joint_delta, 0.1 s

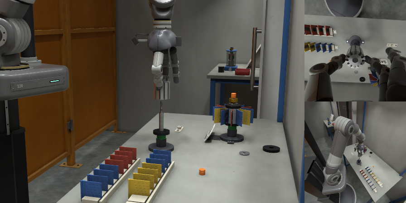R joints -30 21 21 111 -25 57 -71, 387 368 1099, 0 0 -100, -39 92 0, 51, tips 0 -38 175, 30 96 176, 0 36 178, -30 95 176. Torso joints 872. Base. Camera 1180 -692 1296, -61 77 -20, 79 62 0

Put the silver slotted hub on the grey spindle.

R499503499501499495503485t500525492i500500500m500462486r500500500
